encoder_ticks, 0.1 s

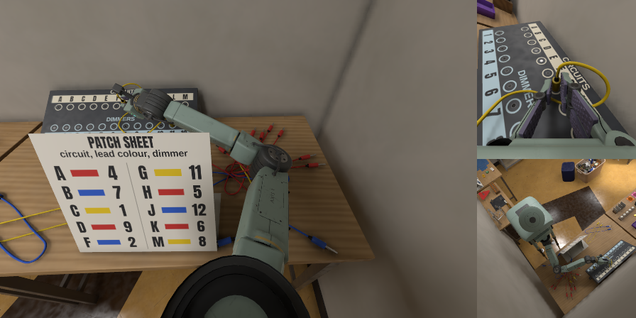R joints 22 76 -72 97 -132 42 -1, 860 388 964, 62 73 -30, 75 -43 49, 14. Torso joints 584. Base. Head -2 47. Camera 232 -4 1314, 68 -2 -73, -4 -100 0
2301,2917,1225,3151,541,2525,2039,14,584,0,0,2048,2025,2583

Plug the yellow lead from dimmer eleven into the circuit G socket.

2295,2928,1225,3148,542,2556,2050,0,583,0,0,2048,2025,2582
